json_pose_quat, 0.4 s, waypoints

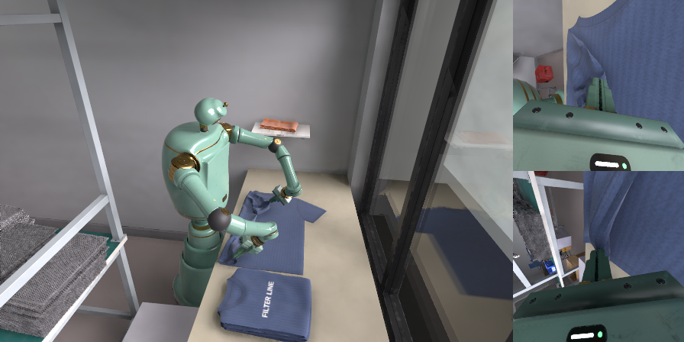R 318 -276 846, -69 -25 -68, 56 42 -72, 2. L 362 225 852, -68 28 -68, 69 -7 -72, 2. Base. Camera 726 -1291 1877, -26 84 -47, 96 30 1
{"right": {"position": [0.318, -0.276, 0.846], "rotation": [0.260, -0.445, -0.801, 0.303], "gripper": 0.002}, "left": {"position": [0.362, 0.225, 0.852], "rotation": [0.353, -0.706, -0.585, 0.187], "gripper": 0.002}, "base": [0.000, 0.000, 0.000]}

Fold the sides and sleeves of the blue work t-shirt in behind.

{"right": {"rotation": [0.260, -0.445, -0.801, 0.304], "gripper": 0.022}, "left": {"rotation": [0.354, -0.706, -0.584, 0.188], "gripper": 0.022}}
